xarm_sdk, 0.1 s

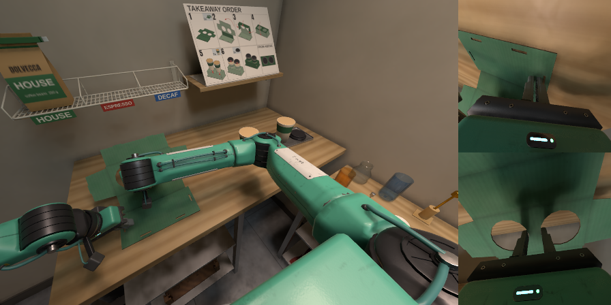R 639 56 91, 78 7 -63, -9 100 -1, 28. L 498 139 20, 35 -35 -87, 5 93 -36, 6. Base. Camera 131 -37 517, 70 -34 -63, -44 -90 0
right.set_servo_cartesian([639.2, 55.8, 91.3, -179.5, 51.1, -174.4])
right.set_gripper_position(213)
left.set_servo_cartesian([497.9, 139.2, 19.6, -157.4, 20.3, -175.0])
left.set_gripper_position(44)
base.move(0.0, 0.0, 0.0)

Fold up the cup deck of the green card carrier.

right.set_servo_cartesian([652.4, 57.8, 78.7, -179.9, 41.4, -174.5])
right.set_gripper_position(137)
left.set_servo_cartesian([498.4, 139.5, 16.2, -157.4, 20.1, -174.9])
left.set_gripper_position(62)
base.move(0.0, -0.1, 0.0)
